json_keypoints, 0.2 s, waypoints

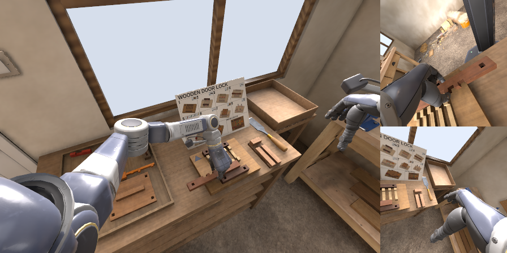R 530 -240 409, 0 0 -100, 100 0 0, 96, tips 15 -12 123, 21 106 124, 4 106 125, -13 107 122, -28 104 102. L 492 42 68, 1 -1 -100, 67 74 0, 15, tips 14 -26 124, 15 -67 125, 6 -45 62, -10 -43 56, -22 -42 51. Base. Head 20 45. Camera 111 26 729, 66 24 -71, 34 -94 0
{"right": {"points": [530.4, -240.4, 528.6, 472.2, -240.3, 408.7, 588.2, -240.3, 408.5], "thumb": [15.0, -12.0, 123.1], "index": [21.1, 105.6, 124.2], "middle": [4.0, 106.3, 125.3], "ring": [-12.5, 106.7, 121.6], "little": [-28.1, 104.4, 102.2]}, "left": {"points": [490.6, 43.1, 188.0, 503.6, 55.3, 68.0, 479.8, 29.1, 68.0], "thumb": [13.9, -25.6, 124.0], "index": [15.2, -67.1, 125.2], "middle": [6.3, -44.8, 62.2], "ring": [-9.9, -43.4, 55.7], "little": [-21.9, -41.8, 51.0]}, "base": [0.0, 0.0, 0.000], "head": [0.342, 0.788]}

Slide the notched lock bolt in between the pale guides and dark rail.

{"right": {"points": [530.5, -240.3, 528.5, 472.4, -240.4, 408.5, 588.4, -240.3, 408.5], "thumb": [14.9, -12.0, 123.1]}, "left": {"points": [491.8, 44.2, 181.3, 499.6, 50.0, 61.2, 485.7, 34.8, 61.3], "thumb": [15.1, -41.4, 120.1], "index": [17.6, -52.7, 121.4], "middle": [6.3, -44.9, 62.1], "ring": [-10.0, -43.7, 55.5], "little": [-21.2, -40.9, 51.6]}, "base": [-0.3, 0.2, 0.001], "head": [0.336, 0.786]}
